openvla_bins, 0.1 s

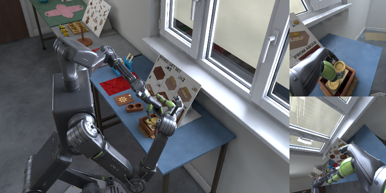R 109 3 1354, -37 -61 70, 83 12 55, 96, tips 15 -12 123, 21 106 124, 4 106 125, -13 107 122, -28 104 102. L 61 131 1691, 1 97 24, -100 -1 7, 25, tips 15 -18 124, 15 -73 125, 7 -44 63, -10 -41 57, -22 -41 51. Base. Camera 1268, 0 -78 -63

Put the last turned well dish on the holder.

128 128 128 128 128 128 255 128 128 128 128 128 128 128 128 128 128 128 128 128 128 128 128 128 130 128 128 128 27 128 128 128 128 128 128 128 128 128 128 128 128 128 128 128 128 128 128
